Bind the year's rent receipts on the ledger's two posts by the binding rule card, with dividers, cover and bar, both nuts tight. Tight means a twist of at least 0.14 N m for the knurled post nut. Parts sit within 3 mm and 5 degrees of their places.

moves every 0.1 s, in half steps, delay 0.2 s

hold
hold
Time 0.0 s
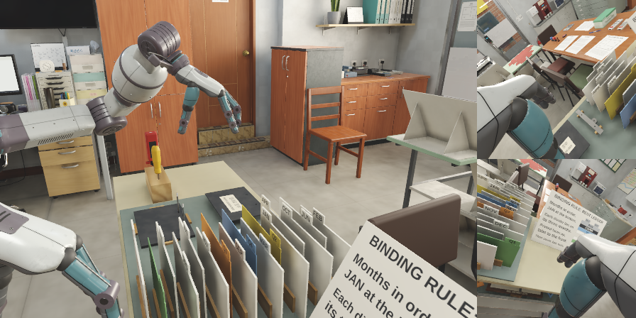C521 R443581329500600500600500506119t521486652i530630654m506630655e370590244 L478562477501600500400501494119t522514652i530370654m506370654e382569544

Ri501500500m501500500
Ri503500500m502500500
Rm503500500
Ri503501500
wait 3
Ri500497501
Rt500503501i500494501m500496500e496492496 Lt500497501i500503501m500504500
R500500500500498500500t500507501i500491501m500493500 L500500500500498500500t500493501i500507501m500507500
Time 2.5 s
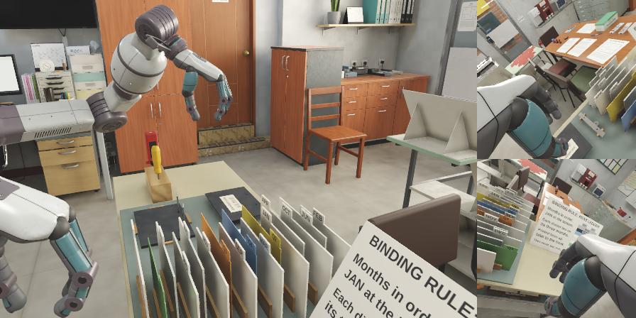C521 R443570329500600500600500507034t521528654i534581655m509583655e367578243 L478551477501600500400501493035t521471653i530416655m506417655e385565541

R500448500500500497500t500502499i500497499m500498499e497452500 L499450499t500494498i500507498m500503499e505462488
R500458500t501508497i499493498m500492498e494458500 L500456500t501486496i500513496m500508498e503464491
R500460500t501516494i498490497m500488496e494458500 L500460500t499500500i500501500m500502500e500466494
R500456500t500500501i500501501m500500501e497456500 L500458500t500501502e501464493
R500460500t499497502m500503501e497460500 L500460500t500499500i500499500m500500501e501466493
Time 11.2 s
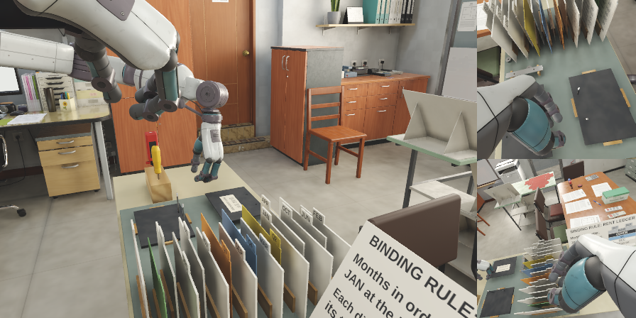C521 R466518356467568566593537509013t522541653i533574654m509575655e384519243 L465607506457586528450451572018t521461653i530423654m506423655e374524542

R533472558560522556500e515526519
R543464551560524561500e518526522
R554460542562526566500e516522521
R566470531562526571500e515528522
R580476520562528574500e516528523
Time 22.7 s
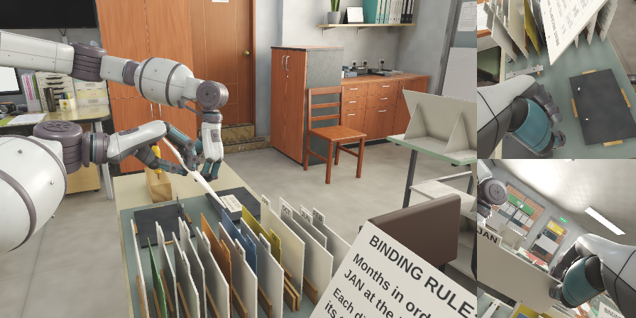C521 R466572429566570527565429527000t522549653i534567654m508567655e408555291 L466607506457586528450451572018t521461653i530423654m506423655e374524542

R417572548517500461500e445592547
R424576550516498463500e451580553
R433574549514498464500e457570558
R440570548514500467500e461558562
R448566547514500470500e469550566
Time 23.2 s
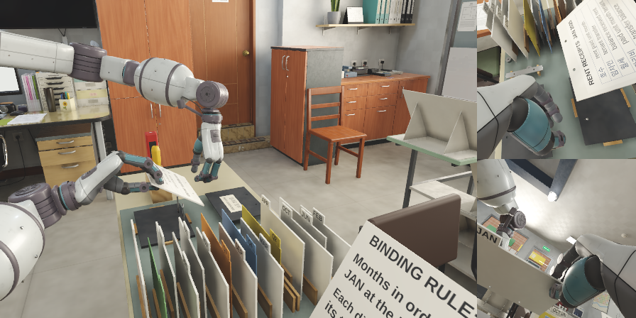C521 R446587441584541534539409515000t522549653i534567654m508568655e395578301 L465607506457586528450451572018t521461653i530423654m506423655e374524542

R459558547513500471500e474540569
R468558544512498475500e477536569
R476554543513498477500e481530570
R483550545512500478500e483526574
R487546543512500481500e482522576
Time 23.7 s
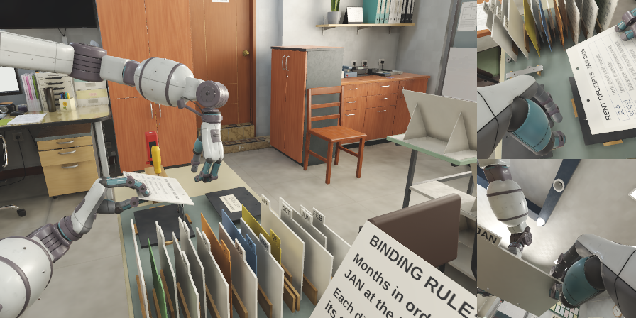C521 R435602453591514538514401504000t521549653i534567654m508568655e387591318 L466607506457586528450451572018t521461653i530423654m506423655e374524542

R490540537509500484500
R494524521507500490500
hold
hold
hold
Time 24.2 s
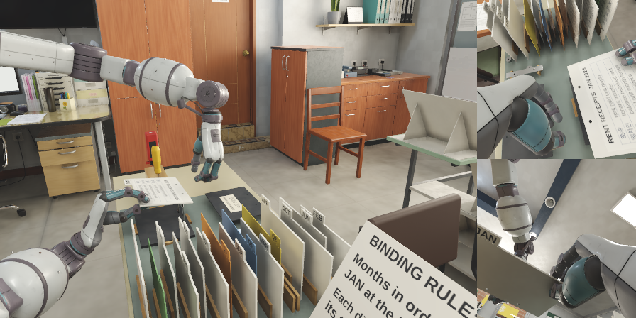C521 R432610461592498538500400495000t521549653i534567654m508568655e383596335 L465607506457586528450451572018t521461653i530423654m506423655e374524542

hold
hold
R500502500
hold
hold
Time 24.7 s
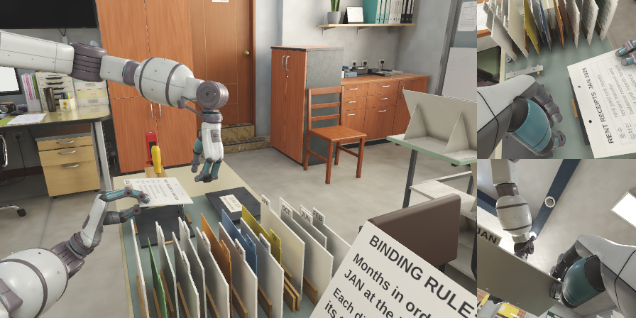C521 R432610461592498538500400496000t521549653i534567654m508568655e383596335 L466607506457586528450451572018t521461653i530423654m506423655e374524542

hold
R497510500501502499500
R496520499503504500500
R493526499503504500500
R496522499504504498500
R497516500501504499500
